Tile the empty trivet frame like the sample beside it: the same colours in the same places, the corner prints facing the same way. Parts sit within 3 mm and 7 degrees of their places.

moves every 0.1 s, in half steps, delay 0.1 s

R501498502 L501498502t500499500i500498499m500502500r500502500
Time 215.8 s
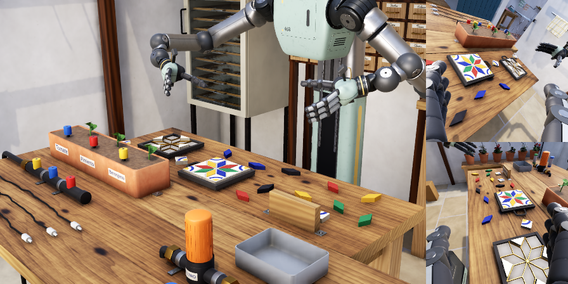C518 R473607729547531418415493448126t500425645i523574647m500574647r477574647e490583845 L572599643404526514501458591126t500576645i523426647m500426647r477426647e684601690

Lt500504497i500487493
Lt500491503i500487493m500514504r500514504
Lt500483506i500487493m500514504r500514504
Lt500481507i500487492m500514504r500514504
Lt500485505i500488492m500514503r500514503
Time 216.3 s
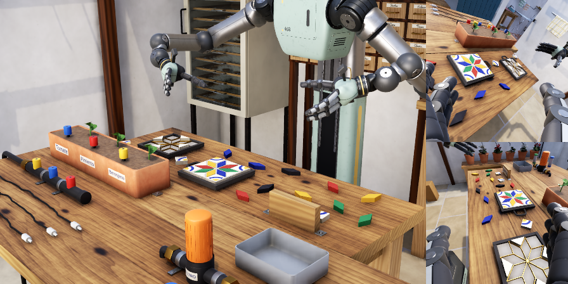C518 R473607729547532418415493448126t500425645i523574647m500574647r477574647e490583845 L572599643404526514501458591107t500564649i523411638m500440650r477440650e684601690

Lt500491502i500489492m500515502r500515502
Li500492494m500514502r500515502
Lt500496500i500494496m500511501r500515501
Lt500496500i500496497m500508500r500515500
Lt500495500i500498498r500514499
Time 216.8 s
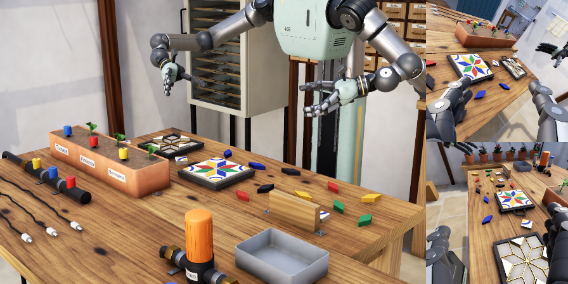C518 R473607729547532418415493448126t500425645i523574647m500574647r477574647e490583845 L572599643404526514501458591079t500554651i523397629m500458653r477461653e684601690

Lt500495500m500504499r500514499
Lt500494500m500504499r500514498
Lt500494500r500514498
Lt500495500m500504499r500514497
Lt500495499m500504499r500514496
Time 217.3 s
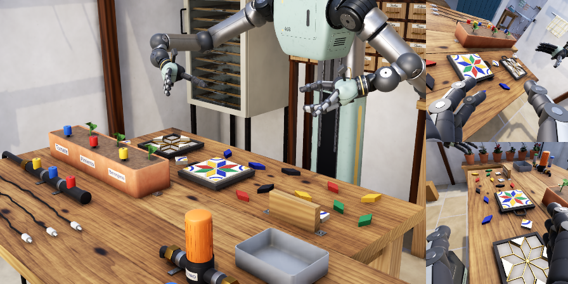C518 R473607729547532418415493448126t500425645i523574647m500574647r477574647e490583845 L572599643404526514501458591066t500547651i523397628m500463651r477482650e684601690

L502498503t500495499m500504499r500513496
Lt500494498m500503498r500513495
L502498503t500493498m500503498r500513494
Lt500492498m500503498r500512494
Lt500492497m500504498r500512493
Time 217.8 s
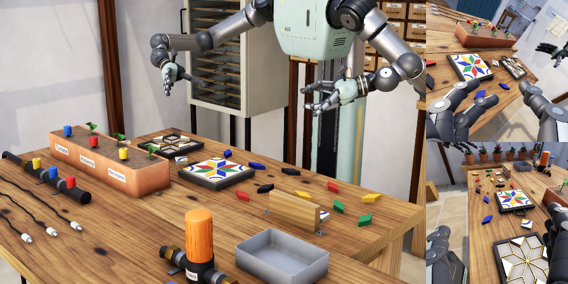C518 R473607729547532418415493448126t500425645i523574647m500574647r477574647e490583845 L573598643404526514501458591052t500538649i523397628m500469649r477501643e684601690

Lt500491497m500504498r500512493 B501499501
Lt500492496m500504498r500511492 B506493504
L501498502t500494498m500502499r500509493 B514484510
Lr500506495 B523473516
Lr500504495 B531464521
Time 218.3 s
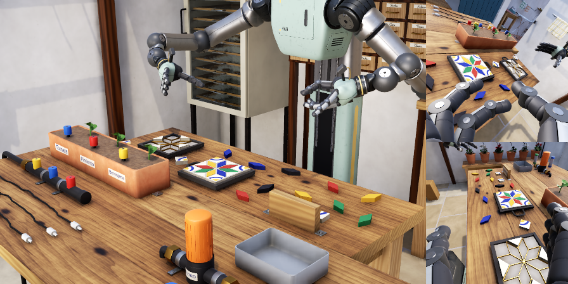C518 R465606727550532420417492445126t500425645i523574647m500574647r477574647e480583844 L568598644404526510498458591037t500528645i523397628m500474647r477516632e678601695

Lr500502496 B537458524
Lr500502496 B539456526
Lr500502496 B539456527
Lr500502496 B536460525
Lr500502496 B531466521
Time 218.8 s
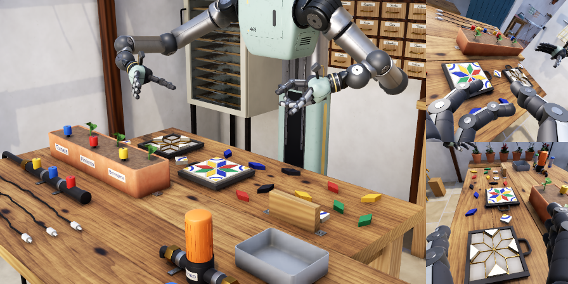C518 R441607722557531424422493438126t500425645i523574647m500574647r477574647e443583838 L550598648404526502490458590037t500528645i523397628m500474647r477519626e655601709

Lr500501496 B524473517
Lr500501496 B516482511
Lr500501496
Lr500501496
Lr500501496
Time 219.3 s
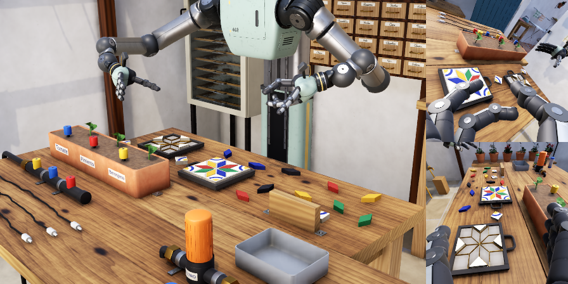C518 R433606719560531426424493435126t500425645i523574647m500574647r477574647e430583836 L545598649403526498487458590037t500528645i523397628m500474647r477521620e647601714

Lr500501496
Lr500501496
Lr500501496
Lr500501496
Lr500500496
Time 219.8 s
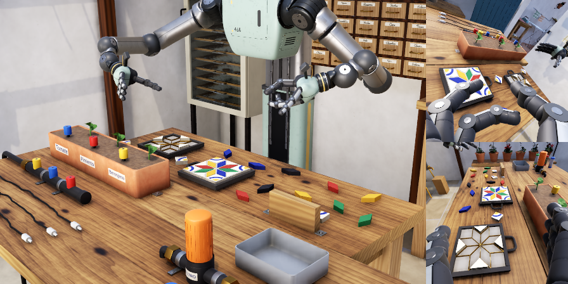C518 R432607718560531426424493435126t500425645i523574647m500574647r477574647e431583835 L544598649403526498487458590037t500528645i523397628m500474647r477522614e647601713

Lr500500496
Lr500500496
R501498502 L501498502r500500496
R501490502e499492498 L501490502r500500496e499492498
R501476502e499476498 L501476502r500500496e499476498
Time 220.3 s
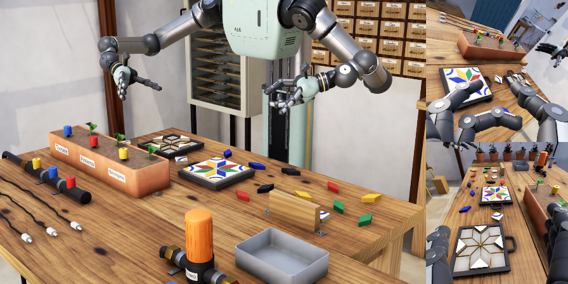C518 R433606718560531426424493435126t500425645i523574647m500574647r477574647e431583835 L545598649403526498487458590037t500528645i523397628m500474647r477523608e647601713

R501462502e499462498 L501462502r500500496e499462498
R501450502e499456498 L501450502r500500496e500456496
R501444502e499456498 L501444502r500500496e499456494
R501450502e499456498 L501450502r500500496e500458496
R503458501e499458498 L501458502r500499496e499458498
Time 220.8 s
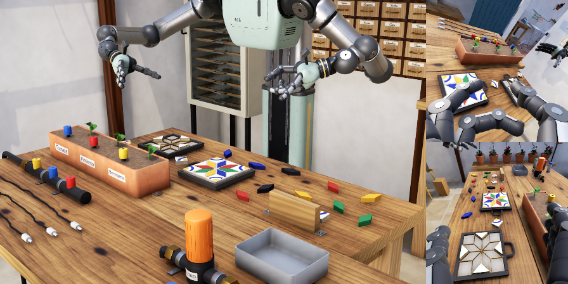C518 R433593718560532426424493435126t500425645i523574647m500574647r477574647e430571835 L545585649403526498487458590037t500528645i523397628m500474647r477523602e647589713

R504462503e501460497 L501462502r500499496e500460500
R501456502e499460498 L501456502r500499497e499458498
R501458502e499460498 L504458503e499460498
R501466502e501462497 L504466503e498462501
R502480504e501470497 L501480502e499468503
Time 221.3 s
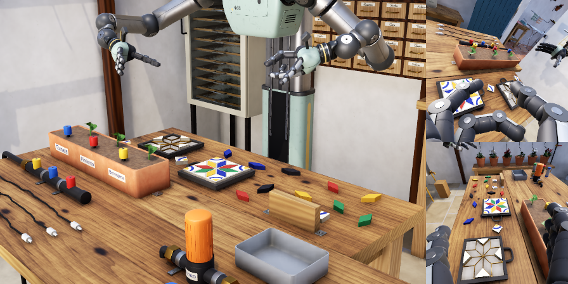C518 R433582718560532426424493435126t500425645i523574647m500574647r477574647e430560835 L545574649403526498487458590037t500528645i523397628m500474647r477522598e647578713

hold
hold
hold
hold
hold
L498506496498496496500
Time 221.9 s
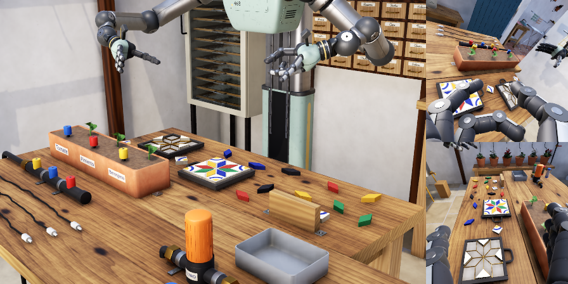C518 R433582718560532426424493435126t500425645i523574647m500574647r477574647e431558835 L545574649403526498487458590037t500528645i523397628m500474647r477522598e647576714

L495516489497490490500
L489526479497484481500
L486536471494478476500
L482544469494474474500
L482546469496472475500
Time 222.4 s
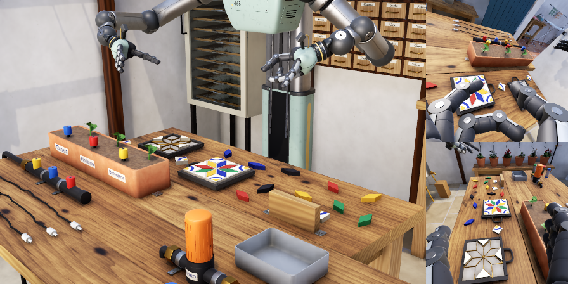C518 R433582718560532426424493435126t500425645i523574647m500574647r477574647e431558835 L541583642411542482466465587037t500528645i523397628m500474647r477522598e646577712

L483544466496470475500
L483546466496470475500
L481546467497472477500
L480546465498470479500
L480548465500468478500
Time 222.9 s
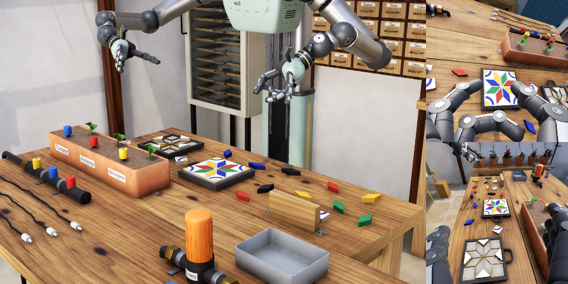C518 R433582719560532426424493435126t500425645i523574647m500574647r477574647e431558836 L536596631431559458437477574037t500528645i523397628m500473647r477522598e640580705

L480548465499468480500
L481550463500466482500e431546488
L479552463500466482500e406566509
L477552464501466484500e400564524
R501498502 L476552465502466486500e423542517
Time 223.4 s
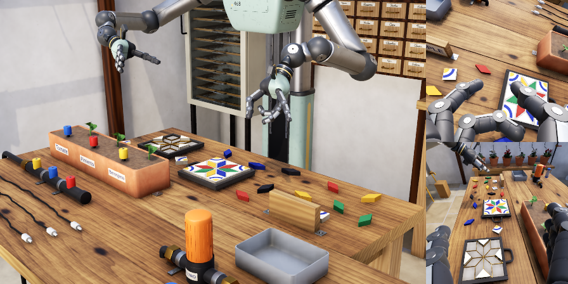C518 R433582718560532426424493435126t500425645i523574647m500574647r477574647e431558836 L531609621455568443416488553037t500528645i523397628m500474647r477522598e621592704

L477554464502466486500e461510481
L481556463503464487500e484486446
L486558460504464489500e483472423
L485560458503464492500e466472421
L484562459501464493500e449478430
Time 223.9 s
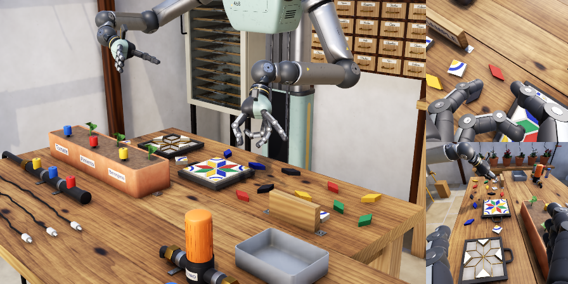C518 R433582718560532426424493435126t500425645i523574647m500574647r477574647e431558836 L524627609486575435402498519037t500528645i523397628m500474647r477522598e611590691

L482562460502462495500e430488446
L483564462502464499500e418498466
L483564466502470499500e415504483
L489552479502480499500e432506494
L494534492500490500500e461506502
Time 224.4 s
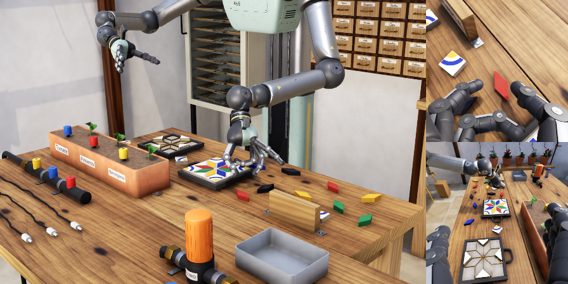C518 R432582718560532426424493435126t500425645i523574647m500574647r477574647e431558836 L520645599507577436401501489037t500528645i523397628m500474647r477522598e592589683

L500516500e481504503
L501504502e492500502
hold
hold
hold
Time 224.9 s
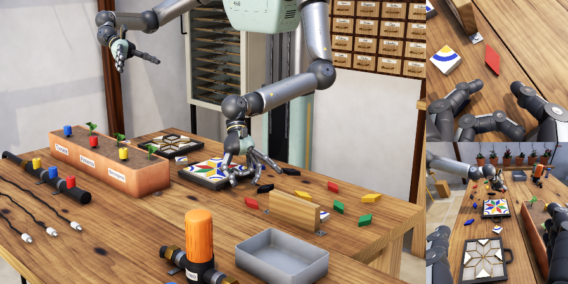C518 R433582719560532426424493435126t500425645i523574647m500574647r477574647e431558836 L519647599508576436401500488037t500528645i523397628m500474647r477522598e590590683

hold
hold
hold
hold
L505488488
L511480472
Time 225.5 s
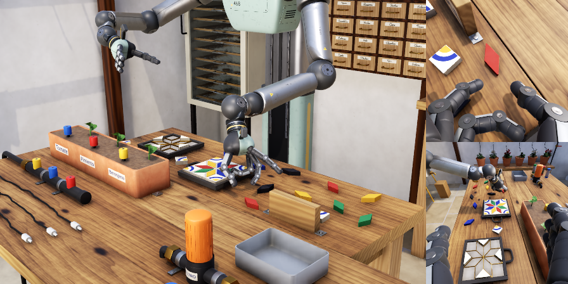C518 R433582719560531426424493435126t500425645i523574647m500574647r477574647e431558836 L519646598508576436401500488037t500528645i523397628m500474647r477522598e590589683

L517488449501498502500
L521504435
L519518452500498500500
L508524480
L503514496
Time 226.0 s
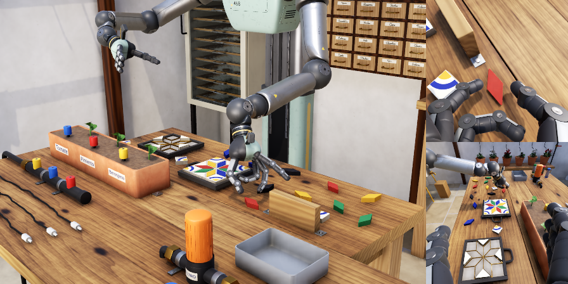C518 R432582718560532426424493435126t500425645i523574647m500574647r477574647e431558836 L523649586509577437401500486037t500528645i523397628m500474647r477522598e585589682

hold
L504498503
hold
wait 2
L501500502
L501502502
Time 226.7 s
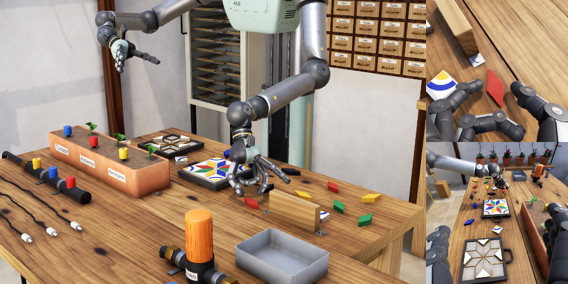C518 R432582718560532426424493435126t500425645i523574647m500574647r477574647e431558836 L523649586509577436401500486037t500528645i523397628m500474647r477522598e585589682

L503506501
L503506501
L501506502
L501506502
L501506502
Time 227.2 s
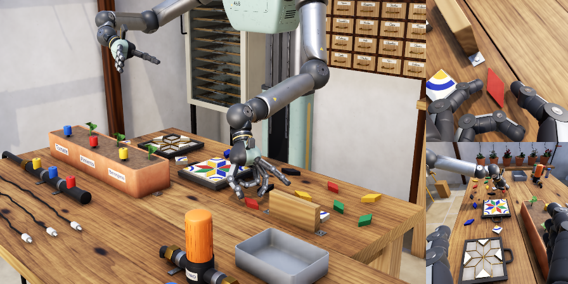C518 R433582718560531426424493435126t500425645i523574647m500574647r477574647e431558836 L523651586509577436401500486037t500528645i523397628m500474647r477522598e584589682

L503504501
L503504501
L501506502
L501506502
L501506502
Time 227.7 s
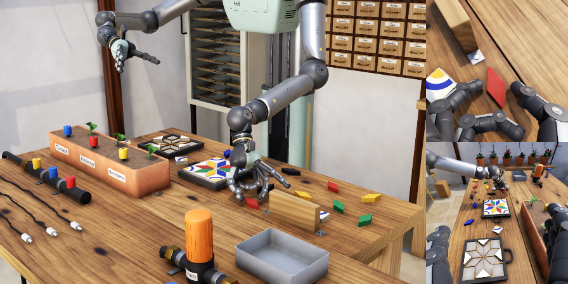C518 R433582718560531426424493435126t500425645i523574647m500574647r477574647e431558836 L523653586509577436401500486037t500528645i523397628m500474647r477522598e583589682

L501506502
L503504501
L503502501
L503502501
L501502502e496496493
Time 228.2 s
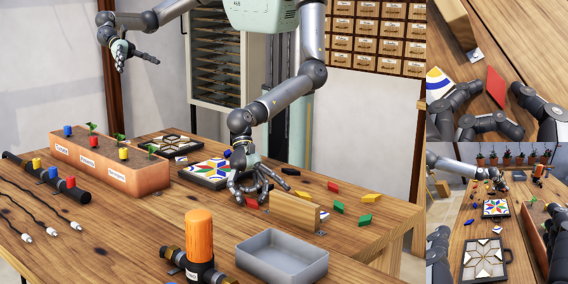C518 R433582718560531426424493435126t500425645i523574647m500574647r477574647e431558836 L523655586509577436401500486037t500528645i523397628m500474647r477522598e583589683

L501502502
L502502499
L501502502
L501502502
L501504502t500500499
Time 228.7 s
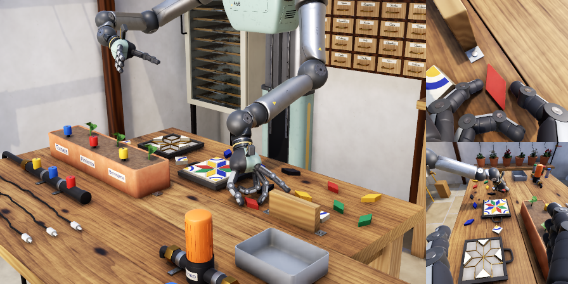C518 R433582718560531426424493435126t500425645i523574647m500574647r477574647e431558836 L523656586509577436401500486037t500528645i523397628m500474647r477522598e583589682

L503498501
Lt500501499
hold
L501498502t500501500
Lt500500501
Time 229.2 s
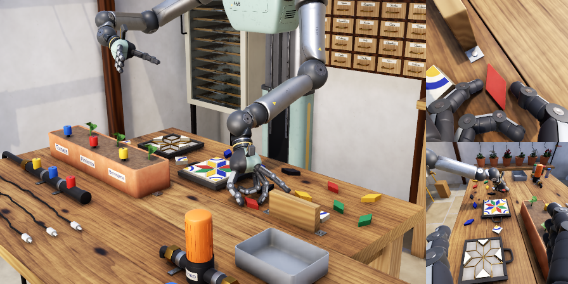C518 R433582718560531426424493435126t500425645i523574647m500574647r477574647e431558836 L523656586509577436401500486037t500528645i523397628m500474647r477522598e583589682

hold
hold
L501496502
hold
L503496501
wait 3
Lt500492500m500508500
hold
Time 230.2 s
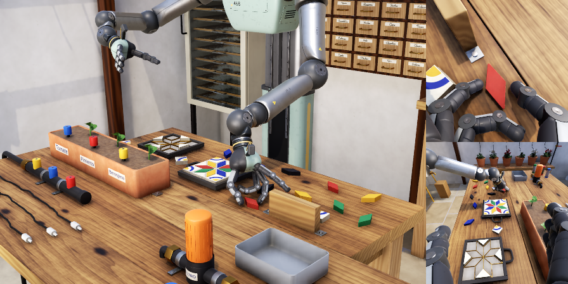C518 R433582718560531426424493435126t500425645i523574647m500574647r477574647e431558836 L523656586509577436401500486036t500528645i523397628m500474647r477522598e583589682

Lm500507500
Lm500504500
Lt500496499m500505499
Lt500494499m500508499
Lt500492498m500510498
Lt500491498m500512497
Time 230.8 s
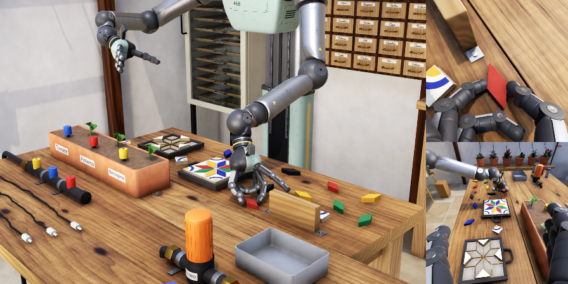C518 R432582718560531426424493435126t500425645i523574647m500574647r477574647e431558836 L523655586509577436401500486023t500521645i523397628m500480648r477522598e583589682

Lt500490497m500513496
Lt500489496
hold
hold
hold
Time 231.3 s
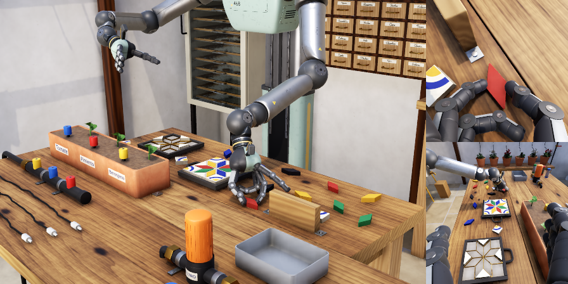C518 R432582718560531426424493435126t500425645i523574647m500574647r477574647e431558836 L523655586509577436401500486022t500520645i523397628m500480648r477522598e583589682

hold
L503500501
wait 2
L502480504
L496462511500502500500
L481452539500510500500
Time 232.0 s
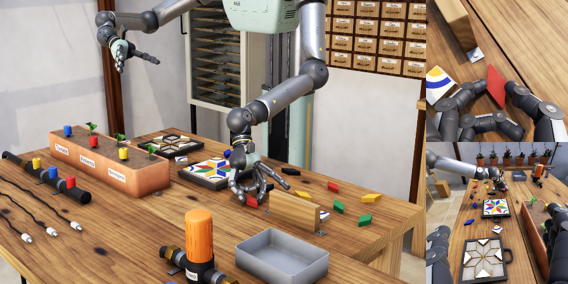C518 R432582718560531426424493435126t500425645i523574647m500574647r477574647e431558836 L522652587508577436401500487022t500519645i523397628m500479648r477522598e585589682

L464454570500516500500
L453464589500518500500e528506511
L449478593500520500500e522502507
L449488593500522500500e514502506
L447492594500522500500e506502504
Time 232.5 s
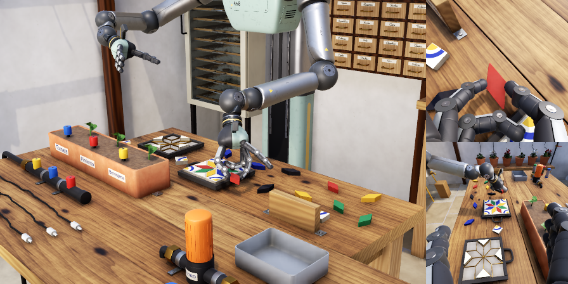C518 R432582719560531426424493435126t500425645i523574647m500574647r477574647e431558836 L510643610497576436400500505022t500519645i523397628m500479648r477522598e593590685

L449496593500520500500e501500497
L449494593500520500500e495498494
L448494596500520500500e488496495
L446496597501522502500e483496493
L447496594501522502500
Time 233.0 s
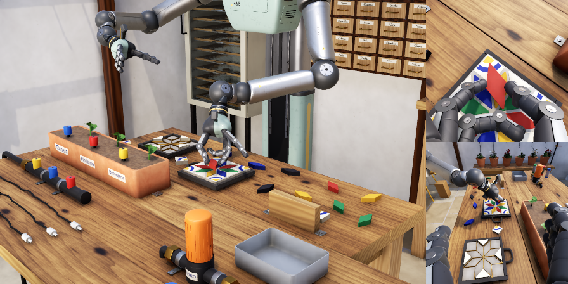C518 R432582719560531426424493435126t500425645i523574647m500574647r477574647e431558836 L494642636484576437403500525022t500519645i523397628m500479648r477522598e592589683

L449496593500520500500
L447498594502520499500
L447498594502522499500
L450498595500522500500
L448498596501522502500e452496498
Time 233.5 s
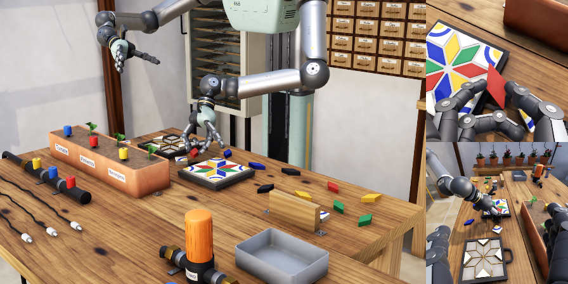C518 R432582719560531426424493435126t500425645i523574647m500574647r477574647e431558836 L478642665471576443411500546022t500519645i523397628m500479648r477522598e582588681

L447498594501520502500
L449498593500522500500
L448500596500522500500
L449502593502520499500
L451504590502520499500
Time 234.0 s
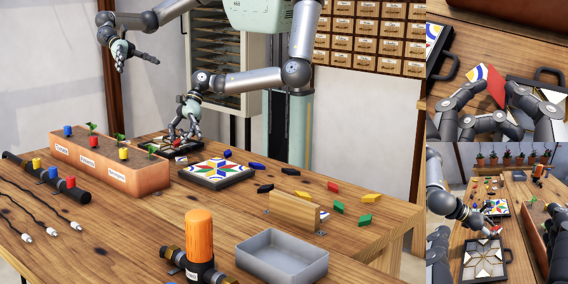C518 R432582719560531426424493435126t500425645i523574647m500574647r477574647e431558836 L464643689461577449420501561022t500519645i523397628m500479648r477522598e567588684

L455506583501520502500
L469510558501514502500
L485512532
L497508513500502500500
L502502504500502500500
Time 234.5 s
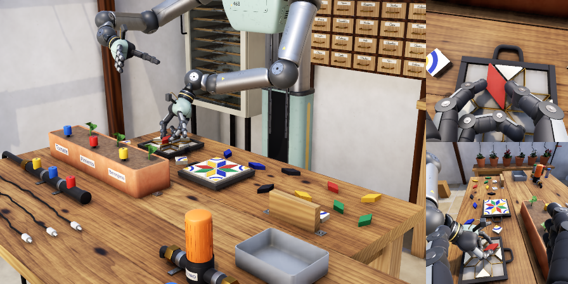C518 R432582719560531426424493435126t500425645i523574647m500574647r477574647e431558836 L456645702456577453427500568022t500519645i523397628m500479648r477522598e560590691

L504498498
hold
hold
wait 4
L500504500
L497510499500498500500
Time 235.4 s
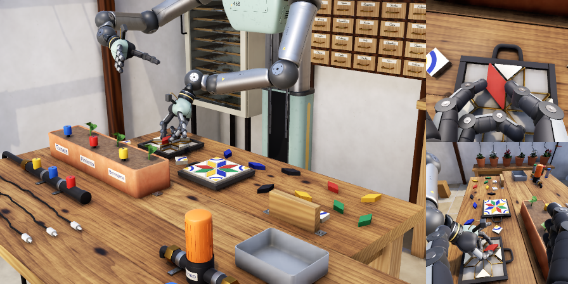C518 R432582719560531426424493435126t500425645i523574647m500574647r477574647e431558836 L456646702456577453428500569022t500519645i523397628m500479648r477522598e560590691

L496514500
L498512501501498502500
L501510502e496500502
L503508501e497498499
L504504498e499502503
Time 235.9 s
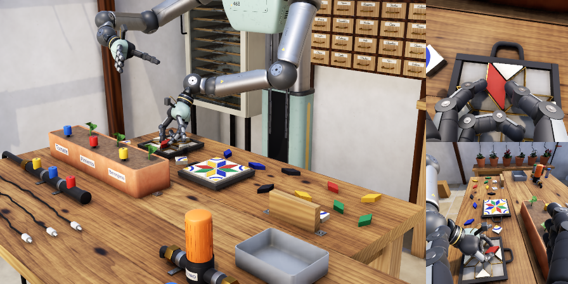C518 R432582719560531426424493435126t500425645i523574647m500574647r477574647e431558836 L455649702456577453426500568022t500519645i523397628m500479648r477522598e559590692

L504502500
L503500501
hold
hold
Lt500509500m500496500
Lt500513499m500493500
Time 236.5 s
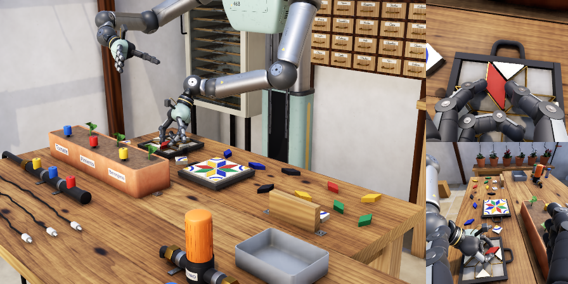C518 R432582719560531426424493435126t500425645i523574647m500574647r477574647e431558836 L455650702456577453427500568024t500520645i523397628m500479648r477522598e560591692

Lm500491500
Lt500510499m500494500
Lt500502500m500499499
Lt500498501m500502499
Lt500496501
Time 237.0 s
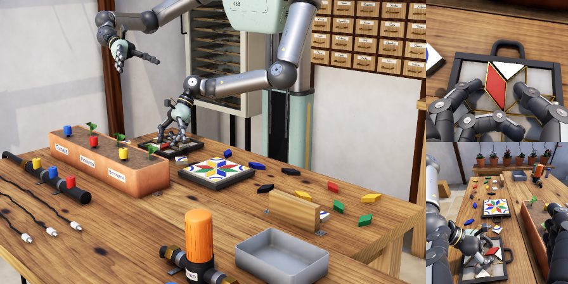C518 R432582719560531426424493435126t500425645i523574647m500574647r477574647e431558836 L455650702456577453427500568041t500531644i523397628m500473647r477522598e560591692

hold
hold
hold
hold
L508484494
L520468483500498500500
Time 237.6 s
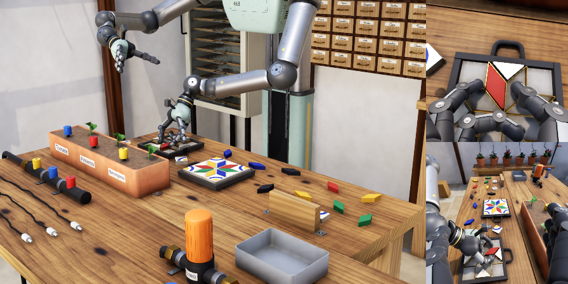C518 R432582719560531426424493435126t500425645i523574647m500574647r477574647e431558836 L455649702456577453427500568037t500528645i523397628m500473647r477522598e560590692

L544468460500496500500
L566478440500494500500
L578484429500492500500
L580488428500492500500
L579492426498492501500e580486468
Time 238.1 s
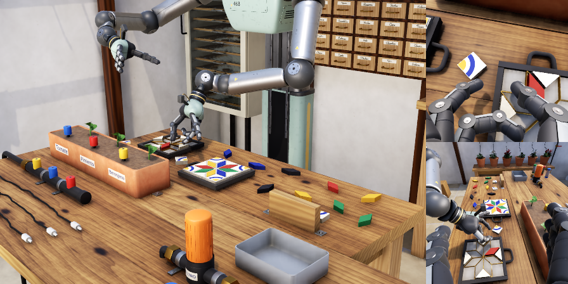C518 R433582718560531426424493435126t500425645i523574647m500574647r477574647e431558836 L472643686459577451423500564037t500528645i523397628m500473647r477522598e577588681

L580496428498490501500e582486476
L579496426500490500500e588490489
L578496429500492500500
L581496425500492500500
L580498428500492500500
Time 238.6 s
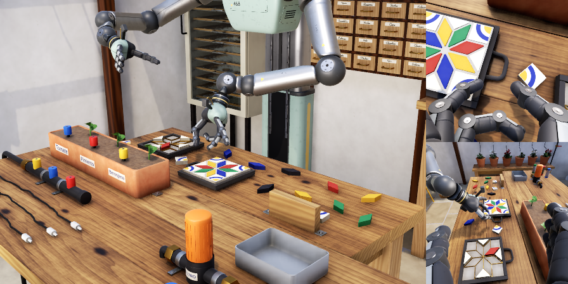C518 R432582719560531426424493435126t500425645i523574647m500574647r477574647e431558836 L493642665463577448418499557037t500528645i523397628m500473647r477522598e602585679

L580498428499492498500e582488521
L577498430500492500500e574492530
L576498428500492500500e569500543
L578498429498492501500e560506552
L577496427498490501500e550504551
